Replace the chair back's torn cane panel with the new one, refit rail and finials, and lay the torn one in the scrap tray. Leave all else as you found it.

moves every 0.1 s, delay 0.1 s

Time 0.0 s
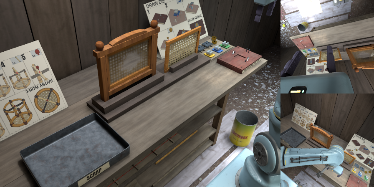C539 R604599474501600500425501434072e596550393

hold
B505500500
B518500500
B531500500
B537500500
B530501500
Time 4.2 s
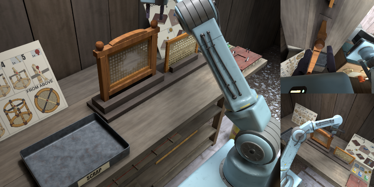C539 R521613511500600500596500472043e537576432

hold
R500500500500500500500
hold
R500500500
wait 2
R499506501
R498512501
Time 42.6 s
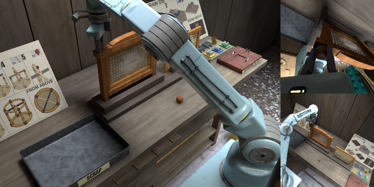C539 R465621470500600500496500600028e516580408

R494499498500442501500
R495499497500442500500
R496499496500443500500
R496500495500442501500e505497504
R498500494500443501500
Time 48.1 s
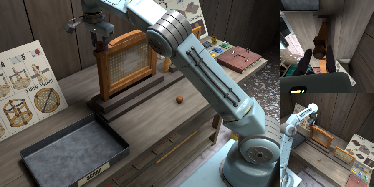C539 R461621470501600500436500577042e518581412

R510500505500558500500
R510500502500558499500
R510500500500558499500
R509500499500557500500
R509500496500557500500e490504482
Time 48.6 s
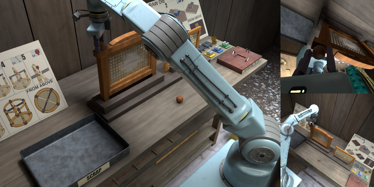C539 R467621471500600500540500592042e515582406

R508500494499557500500e488507481
R506501492499558500500
R505500492500557499500
R501500492500550499500
R497501494500535500500e485517491
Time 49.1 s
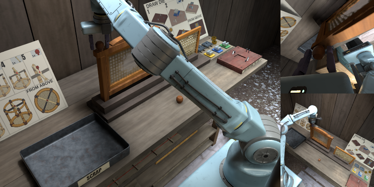C539 R469621467500600500599500511042e508587397

R496501497500520500460e487516496
R497500499500508499460e494509500
R500500500500502500461
hold
hold
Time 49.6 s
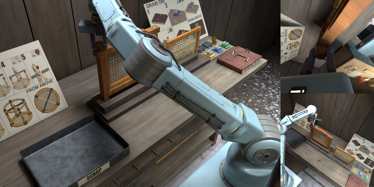C539 R468621466499600500600501493029e504592396

R500500501
R500500502500494500500
R500500503500481500500
R500500505500467500500
R499500506500454500500
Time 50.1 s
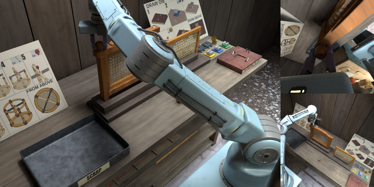C539 R468621467500600500598500520029e507589398

R497500506501446500500
R496500506501442501500
R495500505500442501500
R494500503500442501500
R493499501500443501500
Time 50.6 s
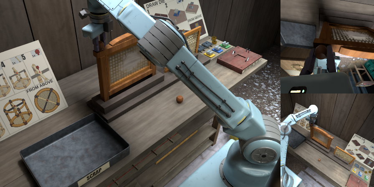C539 R466621470500600500529500596029e514582405

R493499500500443500500
R493499499500443500500
R494499497500443501500
R495499496500442501500
R495499495500442501500e505496505
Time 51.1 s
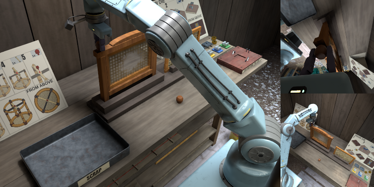C539 R462621469500600500429500571029e519579411

R497499494500442500500
R498499493500443500500
R500499493500443501500
R501499493500443501500
R503499494500443501500
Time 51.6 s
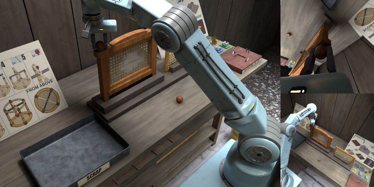C539 R461621466501600500405501470029e523576413

R504499495500444501500
R505500495500444501500
R506500497500445502500
R506500498500446502500
R507499500499447501500
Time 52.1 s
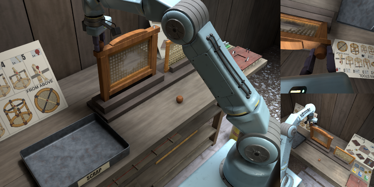C539 R464621463500600501479501402029e530571415

R507499501500448500500
R507500502500448501500
R507500503500448501500
R506499504500448500500e507499506
R505500505500448500500e505500506
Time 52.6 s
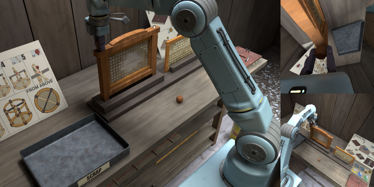C539 R467621464500600500570500429029e535570419

R504500506500449501500
R503499506500449501500
R501499506500455500500
R500500505500467500500
R500500503500479501500
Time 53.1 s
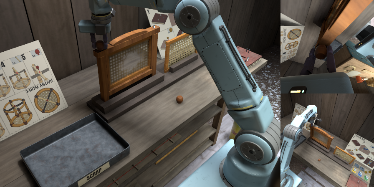C539 R468621467500600500600500506029e537571423

R501499501500491501500
hold
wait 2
R500499501500500500514
hold
R500500500
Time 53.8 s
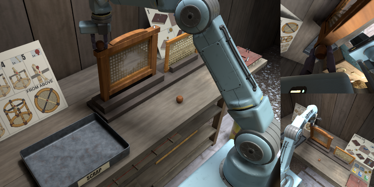C539 R468621467500600500599500514034e537571424

hold
hold
R502500498500511500500
R505500496500524500500
R503500494500536500500
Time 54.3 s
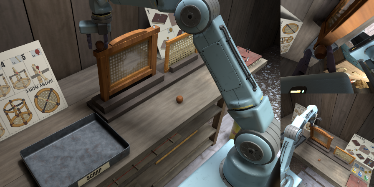C539 R469621467500600500600500502043e538569422

R500500493499545500500
R497500492500549500500
R495500492500550499500
R493500493500550499500
R492501496500551500500
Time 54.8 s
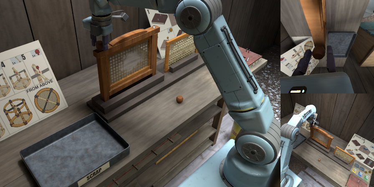C539 R468621463500600500567500426043e535569417

R492500496500553500500
R491500498500554499500
R490500500499554499500
R491501502499555500500
R492500503500555500500
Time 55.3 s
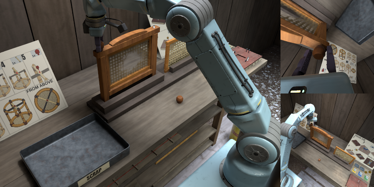C539 R463621462500600500473500404043e529572414

R492500505500555499500
R493500508499556499500e483513497
R495501509499557499500
R497500509500557499500
R499500510500558499500
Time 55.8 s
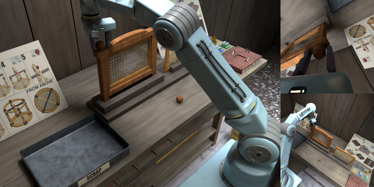C539 R460621466500600500403500477043e521578413

R501500510500558500500
R503501510500558500500
R505501508499557500500
R506500507499557500500
R509500506500558499500
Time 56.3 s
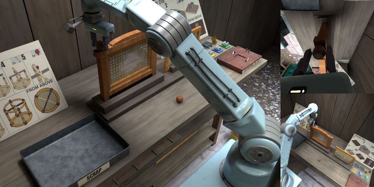C539 R461621470500600500435500576043e517581412

R509500503500558499500
R509500501500557500500e493503487
R510500500500557500500e492504485
R510501497499557500500e491504484
R508500495499557500500
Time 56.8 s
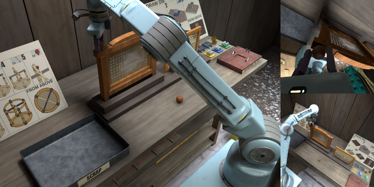C539 R467621471500600500537500593043e513583405

R507500494500558499500
R506500492500558499500
R504501491500556500500
R500500493500544500500
R496500496499529500460e488515496
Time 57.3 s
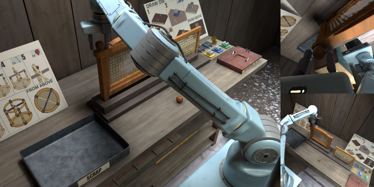C539 R470621467499600500599501513043e506589397

R496500498499514500460e491512499
R498501499500505499460e496505500
R500501500500501499467
hold
R500501500500499500500
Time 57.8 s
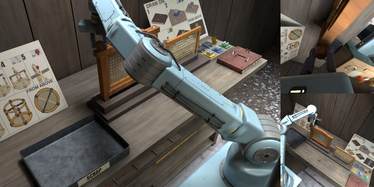C539 R468620466500600500600500493029e504592397

hold
R500501502500489500500
R499501503500476500500
R499501505500461500500
R498500506501449500500
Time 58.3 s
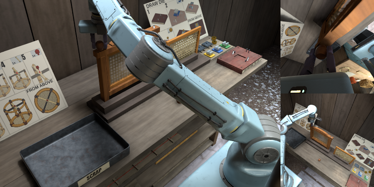C539 R468621467500600500598500518028e507588398

R496500506501443501500
R495500505500442501500
R494500504500442500500
R494500503500443501500
R493500501500443501500
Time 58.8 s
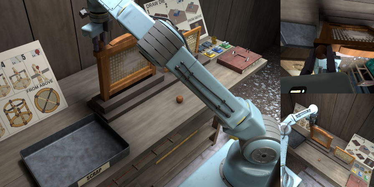C539 R466621470500600500532500595028e514582406

R493500500500443501500
R494500499500443501500
R495500497501443501500e504497507
R495500496501442500500
R496500496501442500500
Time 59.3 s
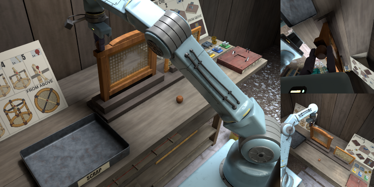C539 R462621469500600500431500572028e518580411

R498500495500443501500
R499500494500442501500
R501500494500442501500
R502500494500442502500
R504500495500443502500
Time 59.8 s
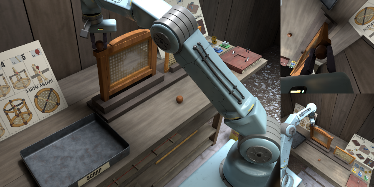C539 R461621466501600500404501472028e523576413

R505500495500445501500
R506500496500445501500
R506500497500445501500
R507500499500447501500
R507500500500447501500
